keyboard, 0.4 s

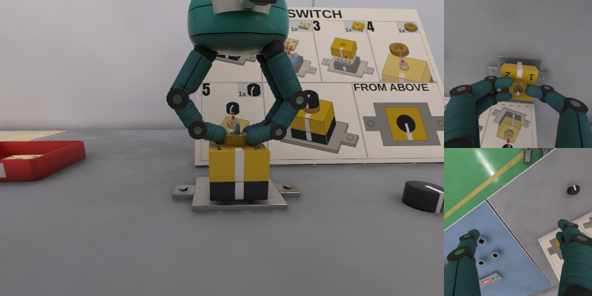R 391 -72 156, 0 100 0, -89 0 45, 126, tips 0 -75 146, 12 74 147, -12 74 147. L 15 48 212, 0 100 0, -100 0 -9, 18, tips 0 19 129, 12 -15 131, -12 -16 131. Base. Camera 104, 0 24 97, 100 0 0

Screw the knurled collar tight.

L> a1 e13 x15
